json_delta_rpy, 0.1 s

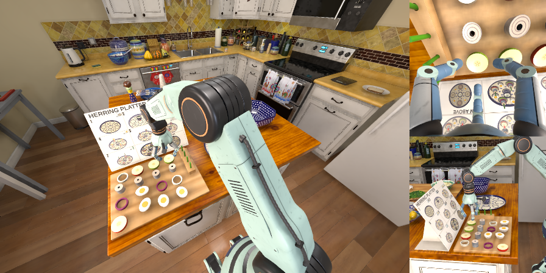R 525 137 71, -1 -1 -100, 62 79 -1, 64, tips 0 -40 147, 35 20 146, -35 20 147. Base. Camera 45 172 616, 64 -33 -70, -47 -89 0

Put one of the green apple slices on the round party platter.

{"arm": {"position": {"x": 0.3, "y": -0.7, "z": -4.9}}}
